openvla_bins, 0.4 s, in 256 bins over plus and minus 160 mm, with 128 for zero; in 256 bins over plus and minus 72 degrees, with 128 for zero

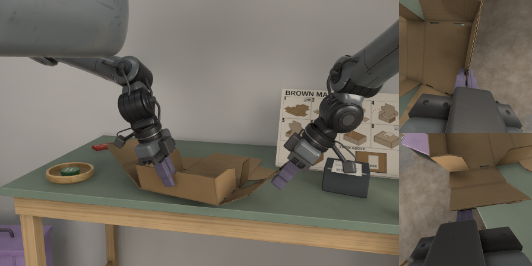R 187 114 757, -51 76 41, 42 -20 89, 0. L -74 119 820, 34 88 33, -41 46 -79, 7. Base. Camera 376, 2 -97 -23

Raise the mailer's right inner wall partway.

67 94 149 128 128 129 0 129 144 131 129 127 129 1 128 128 128
